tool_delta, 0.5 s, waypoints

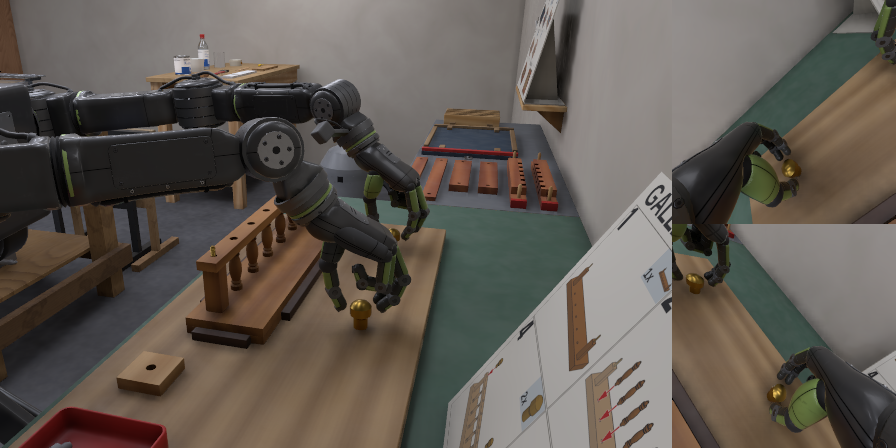R 31 327 601, 1 100 0, 99 -1 12, 34, tips 15 23 124, 23 71 125, 6 72 125, -10 40 66, -21 39 60. L 93 328 844, 1 100 0, -93 0 36, 34, tips 15 -23 125, 24 -72 125, 6 -72 125, -10 -40 66, -21 -39 59. Base. Camera 1243, 0 36 93, 100 0 0

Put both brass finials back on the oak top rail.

R500499507500500500494t500503500i500497500m500495500r500501500l500500501 L500501507500500500491t500495500i500504500m500505501r500500500l500500500 B500500500
